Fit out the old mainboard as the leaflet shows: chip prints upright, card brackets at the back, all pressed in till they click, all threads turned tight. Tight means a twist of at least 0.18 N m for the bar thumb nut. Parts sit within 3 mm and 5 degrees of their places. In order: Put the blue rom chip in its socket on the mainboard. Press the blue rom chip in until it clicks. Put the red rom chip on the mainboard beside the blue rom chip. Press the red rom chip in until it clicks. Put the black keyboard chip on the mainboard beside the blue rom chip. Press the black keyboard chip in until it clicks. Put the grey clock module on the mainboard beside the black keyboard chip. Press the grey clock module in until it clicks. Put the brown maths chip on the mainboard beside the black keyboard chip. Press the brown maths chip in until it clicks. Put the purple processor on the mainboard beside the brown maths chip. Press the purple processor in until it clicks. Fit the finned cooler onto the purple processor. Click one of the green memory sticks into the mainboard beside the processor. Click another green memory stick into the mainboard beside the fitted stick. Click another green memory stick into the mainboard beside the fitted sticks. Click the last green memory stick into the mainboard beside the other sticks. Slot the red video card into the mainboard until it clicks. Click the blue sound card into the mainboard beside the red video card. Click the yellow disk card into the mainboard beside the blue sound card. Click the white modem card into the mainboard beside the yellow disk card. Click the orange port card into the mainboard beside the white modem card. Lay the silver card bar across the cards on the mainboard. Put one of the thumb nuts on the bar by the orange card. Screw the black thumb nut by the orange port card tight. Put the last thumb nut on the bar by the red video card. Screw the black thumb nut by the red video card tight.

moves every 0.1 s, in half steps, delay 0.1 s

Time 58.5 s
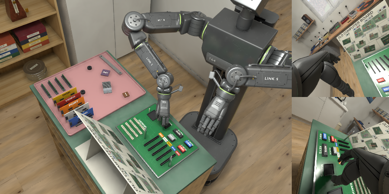C551 R534786450500600502511502401040t513513604i520566605m506566605r492534555l482533551e494704528 L566718401500600500561500579081t513510603i518411604m503410605r489410602l476412586e656667412

R484496533496424498500e505456514
R480496528497430500500e500488521
R481496530497428500500e493534538
R481496536499420498500e490568552
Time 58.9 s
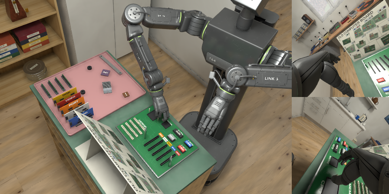C551 R531786456499600501551501414040t513513604i520566605m506566605r492534555l482533551e493701532 L566718401500600500561500579081t513510603i518411604m503410605r489410602l476412586e656667412

R483494544499410496500
R481494551499402496500
R481494554497400497500
R478496557497398497500
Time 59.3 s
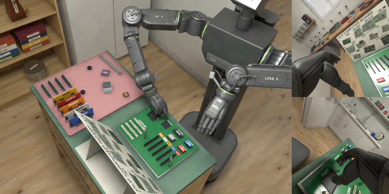C551 R527785462499600501584501446040t513513604i520566605m506566605r492534555l482533551e492711539 L565718401500600500561500579081t513510603i518411604m503410605r489410602l476412586e656667412

R476498561499398498500e498512483
R472500565502400499500e498500480
R472506568502414499500e498496486
R473510563503432500500e499498496
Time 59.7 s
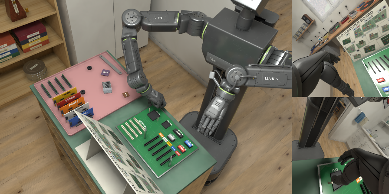C551 R523785472500600499600500497040t513513604i520566605m506566605r492534555l482533551e492712537 L566718401500600500561500579081t513510603i518411604m503410605r489410602l476412586e656667412

R481510546501456502500e499500498
R490506528e502500499
R496502511501490502500e500498494
hold
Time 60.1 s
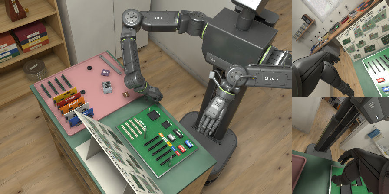C551 R520786478501600499598499520040t513513604i520566605m506566605r492534555l482533551e492712538 L566718401500600500561500579081t513510603i518411604m503410605r489410602l476412586e656667412

R501500502
R501500502
B500499501
B499493504
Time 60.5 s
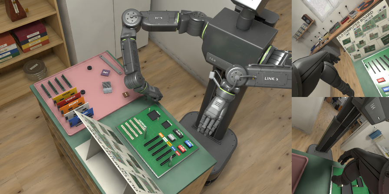C551 R520787479501600500598499521040t513513604i520566605m506566605r492534555l482533551e492712538 L566718401500600500561500579081t513510603i518411604m503410605r489410602l476412586e656667412

B497483510
B495471518
B493460525
B492451530
